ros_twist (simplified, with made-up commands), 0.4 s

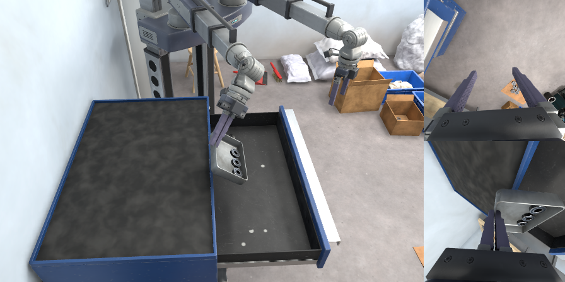R 656 -626 1068, 7 -75 -66, 58 57 -58, 2. L 774 -57 987, 0 0 -100, 0 100 0, 80. Camera 1130 -1135 1720, -51 53 -68, 73 68 -1

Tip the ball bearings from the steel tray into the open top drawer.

right_twist: {linear: {x: 0.083, y: 0.041, z: 0.121}, angular: {x: -0.60, y: 0.56, z: 0.13}}
right_gripper: {position: 0.000}
left_twist: {linear: {x: 0.000, y: 0.000, z: 0.000}, angular: {x: 0.00, y: 0.00, z: 0.00}}
left_gripper: {position: 0.080}
